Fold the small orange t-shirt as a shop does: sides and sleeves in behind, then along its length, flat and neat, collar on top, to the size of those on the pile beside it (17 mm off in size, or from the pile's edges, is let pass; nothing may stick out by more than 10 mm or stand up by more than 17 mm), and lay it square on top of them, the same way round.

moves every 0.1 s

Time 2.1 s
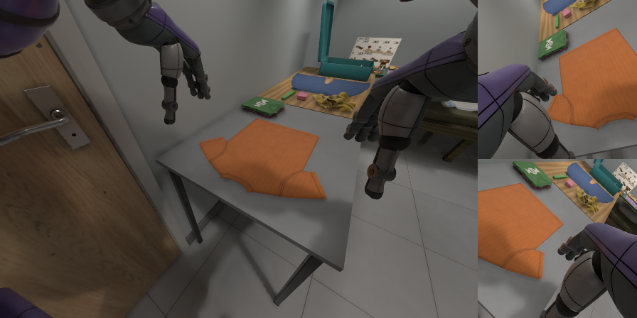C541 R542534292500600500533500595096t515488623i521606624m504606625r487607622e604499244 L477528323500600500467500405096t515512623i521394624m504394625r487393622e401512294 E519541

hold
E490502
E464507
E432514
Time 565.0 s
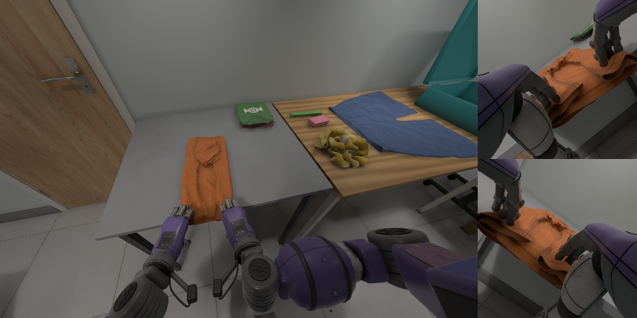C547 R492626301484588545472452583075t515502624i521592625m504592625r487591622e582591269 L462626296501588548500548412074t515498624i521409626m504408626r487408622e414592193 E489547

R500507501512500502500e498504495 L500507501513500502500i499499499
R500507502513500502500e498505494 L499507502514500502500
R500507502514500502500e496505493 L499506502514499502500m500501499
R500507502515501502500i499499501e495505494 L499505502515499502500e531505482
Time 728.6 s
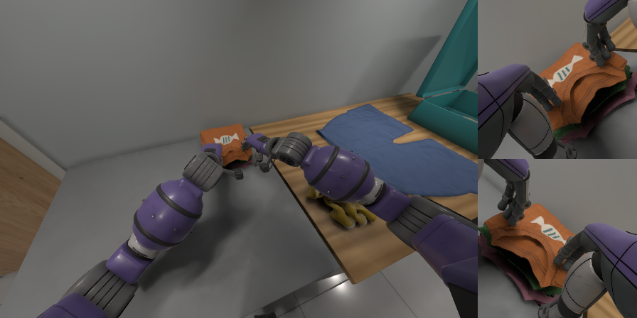C547 R511608356484595526449469580059t515510625i521584626m504584626r487584621e591577279 L482608346498595530506530405059t515490624i521416625m504416625r487415622e438595254 E489547

R499489503499500500500 L499489503499500500500e494493510
R498489504498501499500 L498488505498500500500e494490512
R497488507496501499500 L498488507497500499500e494487515
R497486510495501499500 L497486510496499498500e496486517
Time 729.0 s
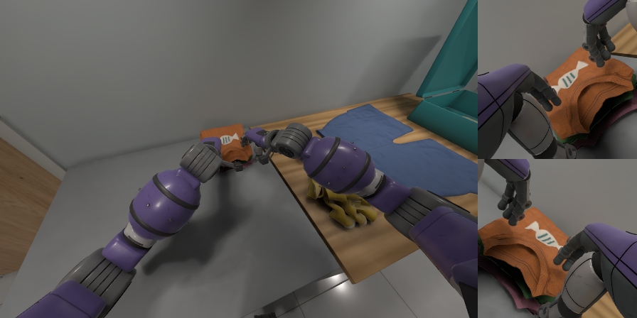C547 R511603358485596524449472581059t515510625i521584626m504584626r487584621e590574282 L481603348498596528506528404059t515490624i521416625m504416625r487415622e435591259 E489547

R496487512495501499500 L496487512495498498500
R496488514495501499500 L496488513494498498500
R496490515494502498500 L495490514495499497500e499484518
R495492514495502498500 L495492514495499498500e493482517
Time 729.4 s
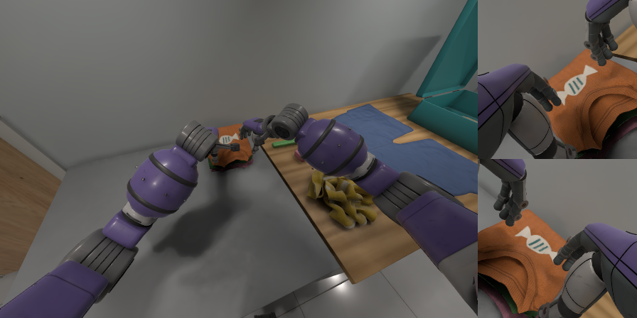C547 R509598363487598517450479584059t515510625i521584626m504584626r487584621e584571289 L480598352500598521509520403059t515490624i521416625m504416625r487415622e435585266 E489547

R497495508497501499500 L496496509e495488511
hold
R501500500
hold
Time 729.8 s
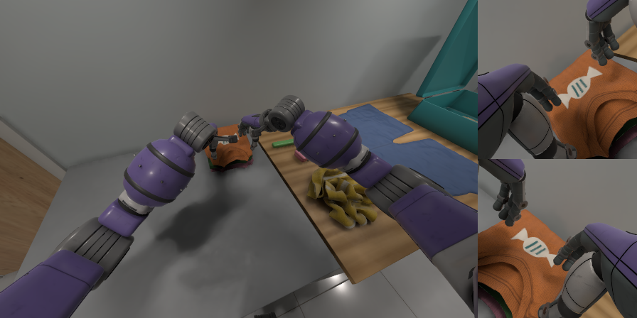C547 R508596365489599513451483585059t515510625i521584626m504584626r487584621e582570292 L478596355501598517510517402059t515490624i521416625m504416625r487415622e434582269 E489547

R499501501 L499500501
R498500507498501499500 L497499508498500499500
R496498514496501499500 L495498515496499499500
R493497519496502499500 L494497519495499499500
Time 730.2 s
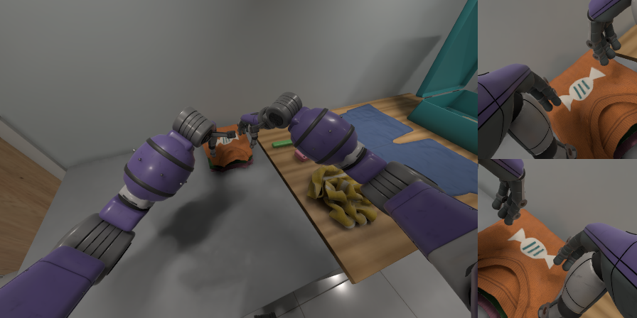C547 R507596368490599510451486586059t515510625i521584626m504584626r487584621e579569294 L477596358502599514511514402059t515490624i521416625m504416625r487415622e435580272 E489547

R493498521496502498500 L493497522495499499500
R493498523495502498500 L492497524495499498500
R493498523495502498500 L492499523495499498500
R493498522496502498500 L492499523496499499500
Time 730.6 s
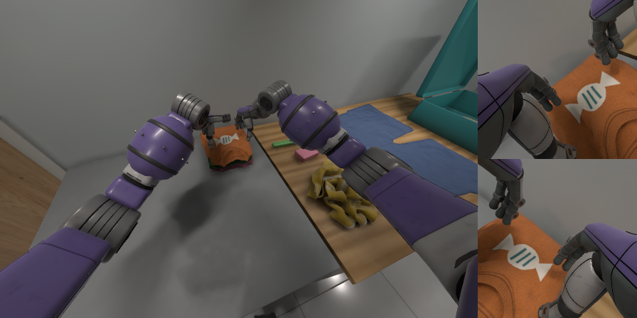C547 R505595377493600503454494588059t515510625i521584626m504584626r487584621e569564301 L474595367504600506512506401059t515490624i521416625m504416625r487415622e439573278 E489547

R494498520497502498500 L492499521497499499500
R495499517497502498500 L494499518497499499500
R495500515497502498500 L495499516497499500500
R496502513498501499500 L495501514498499500500
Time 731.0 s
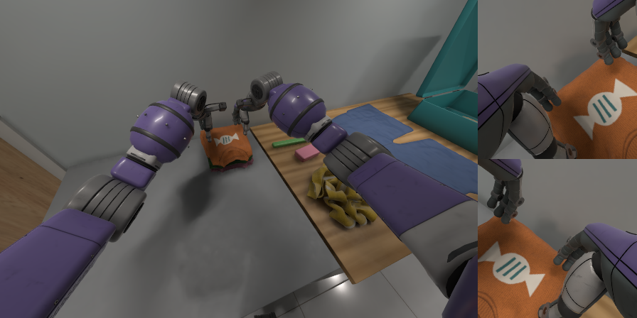C547 R502595385495600498456500590059t515510625i521584626m504584626r487584621e559559305 L471595375505600501514500401059t515490624i521416625m504416625r487415622e443565284 E489547

R497503512498501500500 L496503512498499499500
R497505511498501500500 L497505511498499499500
R497507510498501499500 L497507510498499500500
R497508509 L497508510
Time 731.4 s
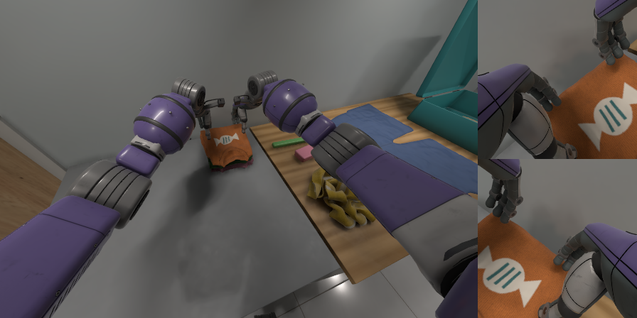C547 R501597389496600495457503590059t515510625i521584626m504584626r487584621e552556307 L470597380506600498515497401059t515490624i521416625m504416625r487415622e447559287 E489547

R497508508499501499500 L498508508499500499500e504488505
R498507506 L499506506499500499500e501489504
R499504503 L498504503e501494504
R500503501 L499503501e501498502
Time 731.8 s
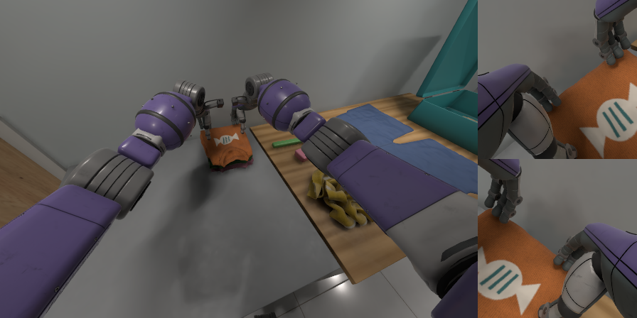C547 R500600392497600493458505591059t515510625i521584626m504584626r487584621e547554308 L469600383507600496515495401059t515490624i521416625m504416625r487415622e448555288 E489547

R500500501500500500500 Le500499501
R500500500
hold
hold
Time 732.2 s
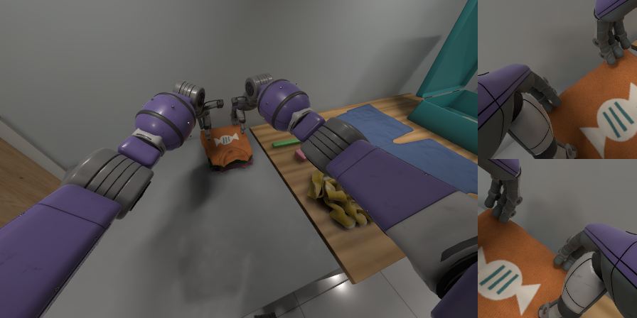C547 R500600392497600493458505591059t515510625i521584626m504584626r487584621e547554308 L469600383507600496515495401059t515490624i521416625m504416625r487415622e448555288 E489547

R500502500 L500502501
R500503501 L500504501
R499505501 L500505501e499497501
R499507502 L499506501e498497501
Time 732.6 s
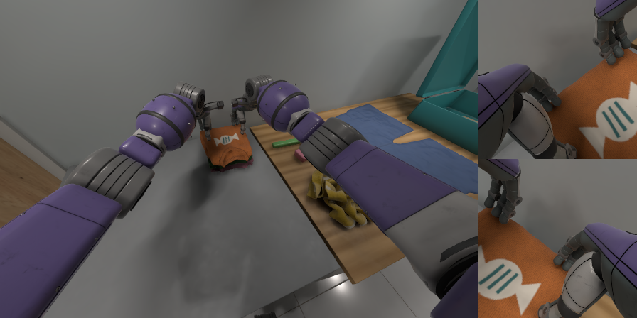C547 R500601393497600493458505591059t515510625i521584626m504584626r487584621e546554308 L469602383507600496515495401059t515490624i521416625m504416625r487415622e448555289 E489547

R499508501 L498507501e499498501
R500507501 L500508501e501498501
R500506501 L501506501e501498501
R499506500 L501506500e500499501
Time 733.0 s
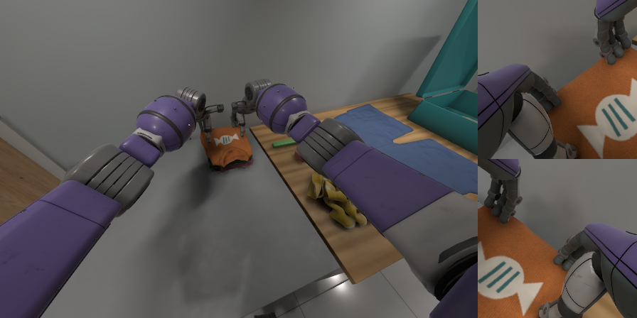C547 R500605393497600493458505591059t515510625i521584626m504584626r487584621e545554308 L469605384507600496515495401059t515490624i521416625m504416625r487415622e448554289 E489547

R499505499 L500505500
R499506499 L500505501
R500505500 L501505500
R499505500 L501505500e500498501
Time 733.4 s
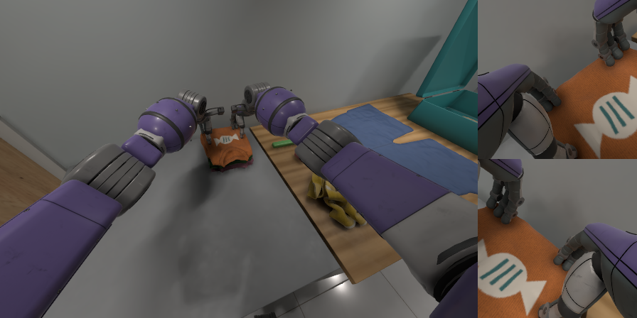C547 R500607393497600493458505591059t515510625i521584626m504584626r487584621e544555308 L469607384507600496515495401059t515490624i521416625m504416625r487415622e449554289 E489547

R499504500 L500505500e499497501
R499504500 L499503501e500497501
L500503500e500499501
R499502499 Le500499501
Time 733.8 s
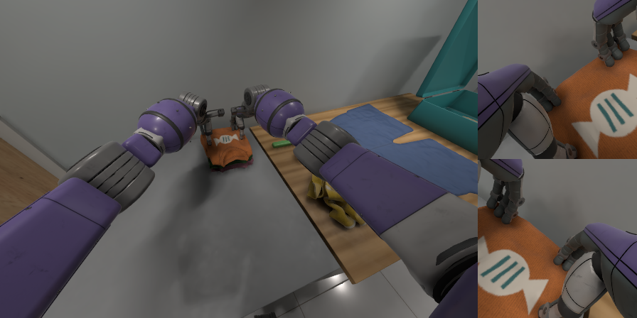C547 R499608393497600493458505591059t515510625i521584626m504584626r487584621e543555308 L469608384507600496515495401059t515490624i521416625m504416625r487415622e449553289 E489547

L500501500m499500500
R500501500 L500501500
hold
hold
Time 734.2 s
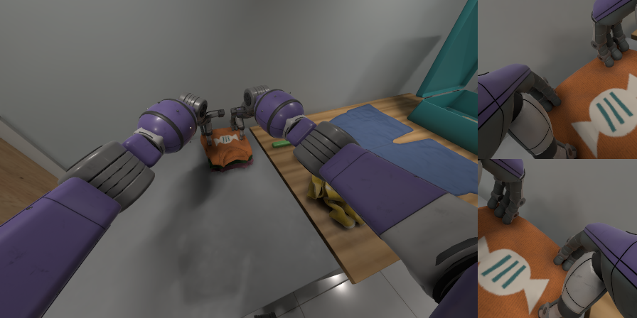C547 R499609393497600493458505591059t515510625i520584625m504584626r487584621e543555307 L469609384507600496515495401059t515490624i521416625m504416625r487415622e449553290 E489547

hold
Ri499500500
hold
hold
Li499500500
hold
Ri501500500 Lm501500500
hold
Li501500500
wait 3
R500500500
R500498500 L500498500
R500496500 L500496500
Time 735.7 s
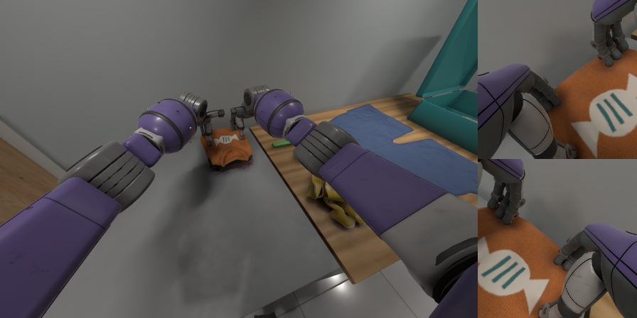C547 R499608393497600493458505591059t515510625i521584625m504584626r487584621e543555307 L469608384507600496515495401059t515490624i521416625m505416625r487415622e449553289 E489547

R501494500 L500493500e495495501
R501492500 L500492500e494493502
R501490500 L500490500
R500489500 L500490499m499500500
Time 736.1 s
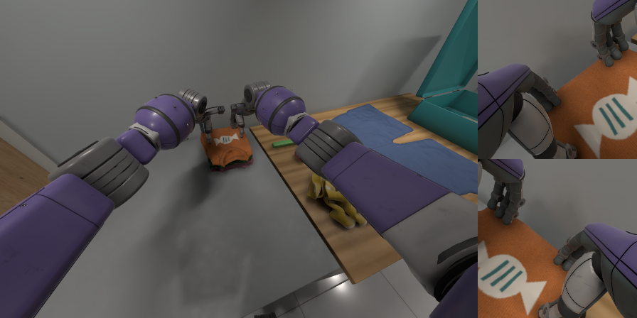C547 R499605393497600493458505591059t515510625i521584625m504584626r487584621e545555308 L469605384507600496515495401059t515490624i521416625m505416625r487415622e446550290 E489547

R501490500 L499490499
R501492500m500499500r500499500 L499492499
R502494500m500500499r501500500 L498493499500499499500
R503495501500501501500t500501500i500499500m500499500r500499500 L497495498500498499500r500501500
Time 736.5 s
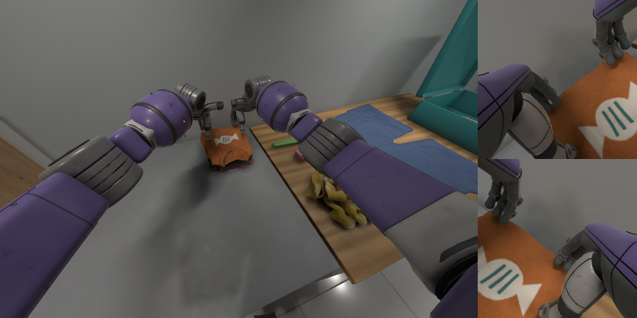C547 R500601393497600493458505591059t515510625i521584625m504583625r487584621e546554308 L469601383507600496516495401059t515490624i521416625m504416625r487415622e444550290 E489547

R505495503500502502500t501503500i500498500m500499500 L494496497501497497500t500495500i500503500m500502500
R508495504500502503500t500501500m500498500r500498500 L492496496502497496500t500498500i500502500r501502500
R510496505500503503500t500502500m500499500 L489497495503496495500t500497500i500502500
R510497505500503503500t500506500i500496500m500497500r500498500 L489498493503495495500t500493500i500504500m500503500r500503500
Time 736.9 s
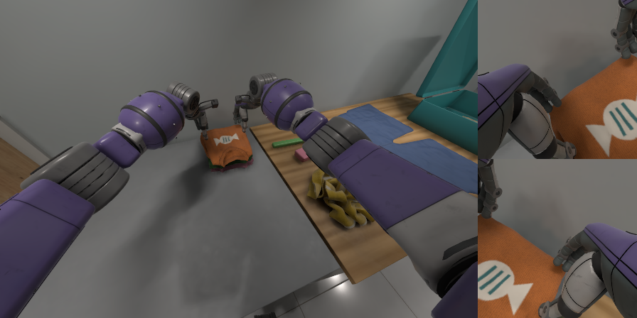C547 R502599394493600493460504592056t515511625i521582625m504582625r487583621e548553308 L466600382512599499519497402055t515488624i521418625m504417625r488417622e437553288 E489547

R509498504500503503500t500500499i500499500m500499500 L490499494502495495500t500499500i500501500m500501500
R509498504501503503500t500505500i500497500m500498500r500498500 L490499495502496495500t500495500i500504500m500502500r500502500
R509500504500503503500t500499500i500499500 L491500495502496495500t500502500i500501500
R508502504500502502500m500499500r500498500 L491502495502496495500t500501500m500502500r500502500
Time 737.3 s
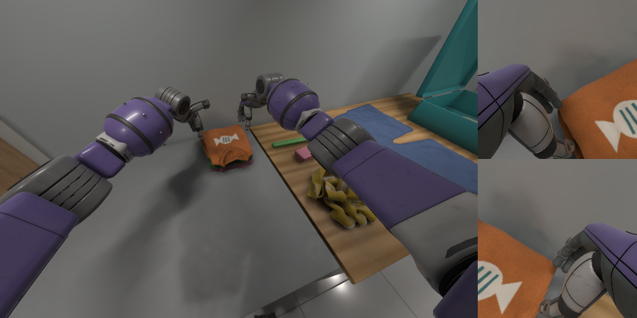C547 R507599396488599494465501594049t515515625i521579626m504580625r487580621e551554308 L462599380520598504527499404048t515483625i521422625m504420625r488419622e429556284 E489547

R508504504500502503500t500499500i500499500m500499500 L490505495502496495500
R509506504500502503500r500498500 L490506495502497495500t500499500i500501500m500502500r500502500
R509506505499503503500t500505500i500497500m500499500 L491507495502497495500t500496500i500503500
R508506505499503503500t500502500i500498500m500498500 L490507496502496495500t500499500i500502500m500502500r500501500
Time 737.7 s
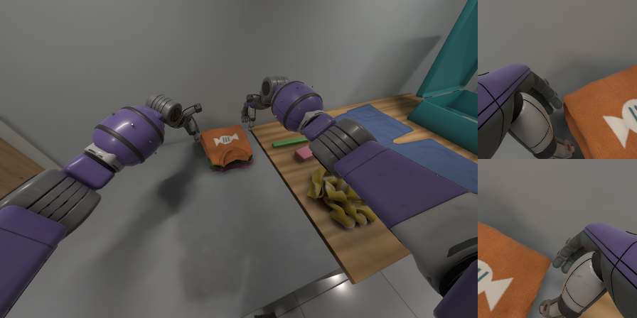C547 R510601398484599494468500595049t515514625i521578626m504579625r487579621e551554308 L458601378526596508531500405048t515484624i521422625m504421625r487421622e424560280 E489547

R507506504500502502500t500504500i500498500 L491507496502496496500t500496500i500502500
R506505503500501502500t500499500i500500499 L493506497502497497500t500501500i500499500
R505504502500501502500t500499500i500501500 L496505498501498497500
R503503502500501501500t500499500i500501500 L496504498i500499500
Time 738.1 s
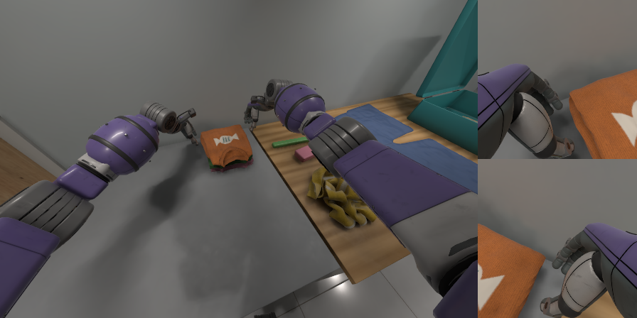C547 R513603399480598494470500596045t515517625i521577625m504577625r487578621e551554308 L455604376531594512536500407045t515483625i521423625m504423625r487422622e421563277 E489547

hold
hold
hold
R500502500 L500502500
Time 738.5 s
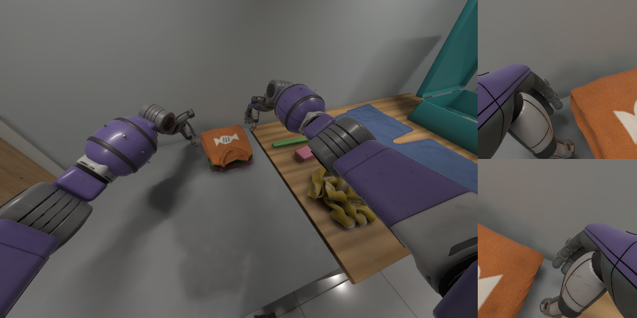C547 R513603400480598494471500596046t515517625i521577625m504577625r487578621e551553308 L454604376532594512536500407046t515483625i521423625m504423625r487422622e420563277 E489547

R500504500 L500505500
R499506499 L500508500
R500508499 L500510500
R500510500 L500512499
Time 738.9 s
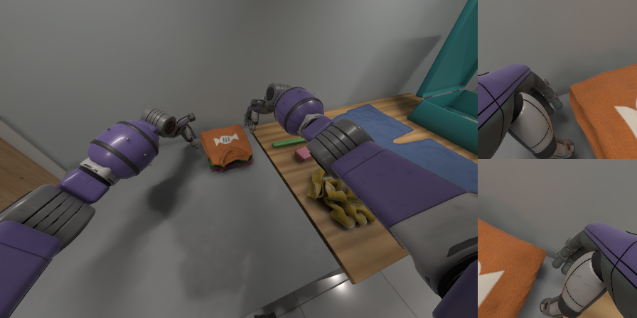C547 R513606399480598494471500596046t515517625i521577625m504577625r487578621e550554308 L454607376532594512536500407046t515483625i521423625m504423625r487422622e421565276 E489547

R499511500 L500512499e499503498
R499510500 L500511499e499502499
R499508500 L500508499e500502499
R498505500 L501506500
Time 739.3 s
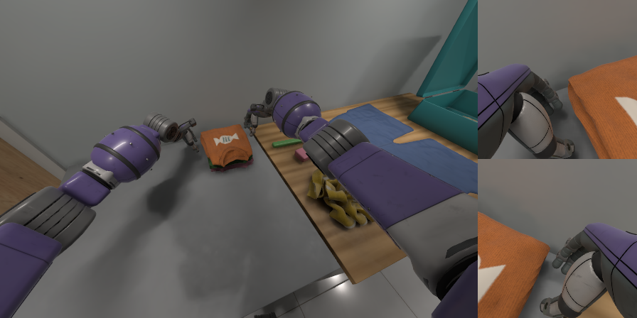C547 R512610399480598494471500596046t515517625i521577625m504577625r487578621e548555308 L454612376532594512536500407046t515483625i521423625m504423625r487422622e421566276 E489547

R497504499 L502505500
R496504499 L503504501
R495504498 L504503502
R495503498 L504502502
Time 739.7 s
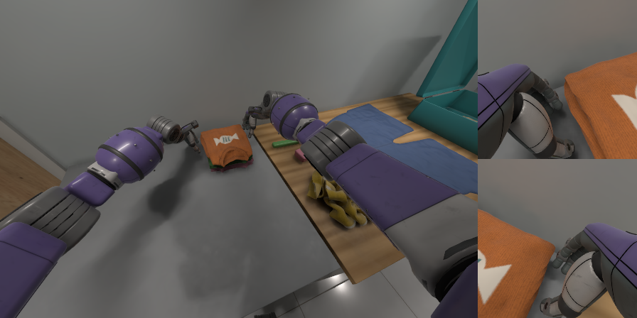C547 R511612399480598494471500596046t515517625i521577625m504577625r487578621e547555308 L456613376532594512536500407046t515483625i521423625m504423625r487422622e423566276 E489547

R496502498 L504501502
R496501498 L504500501
R497501499 L505499501
R497500499 L505499502
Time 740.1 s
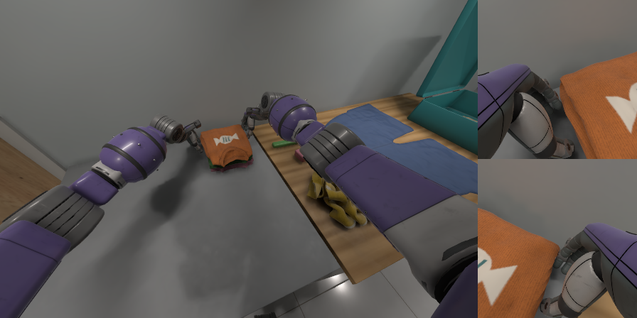C547 R509612398480598494471500596046t515517625i521577625m504577625r487578621e547556307 L458613377532594512536500407046t515483625i521423625m504423625r487422622e424566277 E489547

R497499499 L504499502
R498499499 L504498501
R498499499 L504498501
R498499499 L505498502
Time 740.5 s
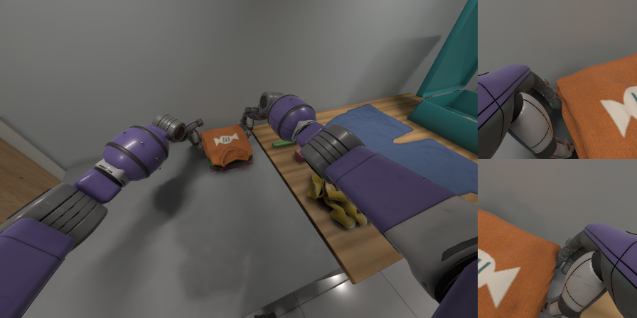C547 R508612398480598494471500596046t515517625i521577625m504577625r487578621e547557307 L459613377532594512536500407046t515483625i521423625m504423625r487422622e425566278 E489547

R498499500 L504498502
R498499500 L503498501
R498499499 L502498501
L502499501
